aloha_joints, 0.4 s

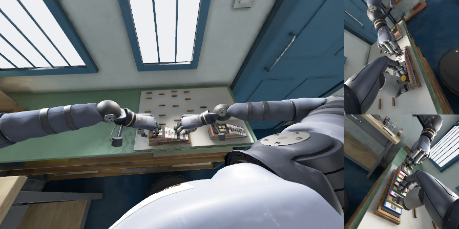R joints 27 80 -65 129 109 -19 -60, 336 -173 63, 12 32 -94, 31 89 34, 15, tips 15 32 124, 24 62 125, 6 62 125, -10 40 66, -21 39 59. L joints 88 30 -106 115 91 -40 -18, 371 -24 104, 1 1 -100, 16 99 1, 25, tips 15 -27 124, 24 -67 125, 7 -67 125, -9 -39 64, -21 -39 58. Torso joints 698. Base. Head -23 55. Camera 115 -29 598, 53 -22 -82, -39 -92 0
[1.531, 0.523, -1.848, 2.015, 1.590, -0.701, -0.315, 0.26, 0.015, -0.027, 0.124, 0.024, -0.067, 0.125, 0.007, -0.067, 0.125, -0.009, -0.039, 0.064, -0.021, -0.039, 0.058, 0.477, 1.404, -1.140, 2.250, 1.906, -0.332, -1.050, 0.16, 0.015, 0.032, 0.124, 0.024, 0.062, 0.125, 0.006, 0.062, 0.125, -0.010, 0.040, 0.066, -0.021, 0.039, 0.059, 0.698, 0.000, 0.000, 0.000, -0.399, 0.958]

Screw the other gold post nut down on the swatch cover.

[1.480, 0.554, -1.832, 2.207, 0.909, -0.834, 0.705, 0.26, 0.016, -0.027, 0.124, 0.024, -0.068, 0.125, 0.007, -0.067, 0.126, -0.010, -0.040, 0.066, -0.021, -0.039, 0.059, 0.484, 1.395, -1.146, 2.243, 1.882, -0.340, -1.025, 0.20, 0.015, 0.031, 0.125, 0.024, 0.062, 0.126, 0.007, 0.070, 0.129, -0.010, 0.040, 0.066, -0.021, 0.039, 0.059, 0.696, 0.000, 0.000, 0.000, -0.399, 0.958]
